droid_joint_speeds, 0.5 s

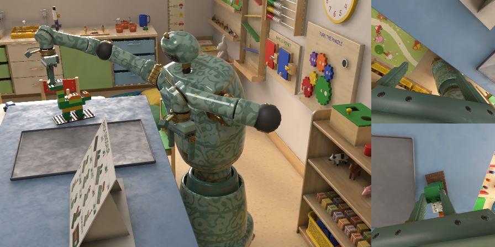R joints 143 61 -107 59 -137 141 -52, 553 -536 216, 1 2 -100, -9 -100 -2, 31. L joints 162 70 -118 131 158 -119 98, 393 300 163, 0 0 -100, 0 -100 0, 110. Torso joints 153. Base. Camera 1141 1390 893, -52 -74 -43, -82 58 0

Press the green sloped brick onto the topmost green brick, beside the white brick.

[-0.01, 0.05, -0.01, -0.02, 0.01, -0.01, -0.03, 1.00, 0.00, 0.00, 0.00, 0.00, 0.00, 0.00, 0.00, 0.00, 0.000, 0.000, 0.000, 0.000]
